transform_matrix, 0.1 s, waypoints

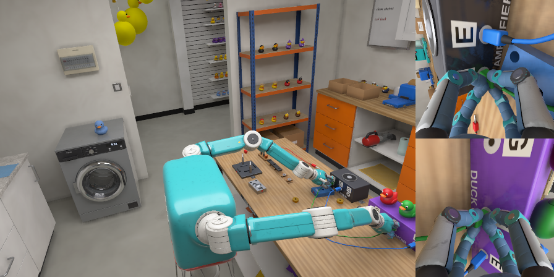R 777 -239 49, 78 12 -62, 54 -62 56, 3, tips 0 -12 121, 6 0 118, 0 4 117, -18 0 123. L 745 123 49, 83 1 -56, -34 -79 -51, 2, tips 0 13 121, 7 0 116, 0 -2 116, -17 0 122. Base. Camera -81 -905 927, 16 89 -43, 97 -22 -9
right matrix: 0.321 0.542 0.777 0.777 0.772 -0.625 0.117 -0.239 0.549 0.562 -0.619 0.049; gripper: 0.003; thumb: 0.000 -0.012 0.121; index: 0.006 0.000 0.118; middle: 0.000 0.004 0.117; ring: -0.018 0.000 0.123
left matrix: 0.454 -0.336 0.825 0.745 -0.608 -0.794 0.012 0.123 0.651 -0.507 -0.564 0.049; gripper: 0.002; thumb: 0.000 0.013 0.121; index: 0.007 0.000 0.116; middle: 0.000 -0.002 0.116; ring: -0.017 0.000 0.122
base: 0.000 0.000 0.000

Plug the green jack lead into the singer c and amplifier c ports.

right matrix: 0.327 0.544 0.773 0.777 0.771 -0.627 0.115 -0.240 0.547 0.558 -0.624 0.048; thumb: 0.000 -0.014 0.121; index: 0.007 0.000 0.119; middle: 0.000 0.006 0.117
left matrix: 0.462 -0.342 0.818 0.747 -0.613 -0.790 0.016 0.124 0.641 -0.509 -0.575 0.048; gripper: 0.001; thumb: 0.000 0.015 0.121; middle: 0.000 -0.003 0.116; ring: -0.017 0.000 0.123
base: 0.000 0.000 0.001
